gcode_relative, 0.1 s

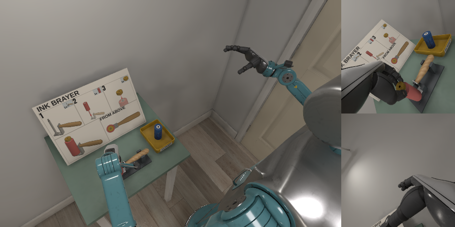R 466 -190 419, 30 95 4, 93 -30 19, 96, tips 15 -12 123, 21 106 124, 4 106 125. L 490 353 123, -1 1 -100, -95 32 1, 20, tips 16 -30 124, 24 -65 125, 6 -65 125. Base. Camera 77 450 976, 45 -40 -80, -60 -80 6

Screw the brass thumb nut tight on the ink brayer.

T2 G91 G1 X0.0 Y0.0 Z0.0 A0.1 B0.3 C-11.5 S5.3
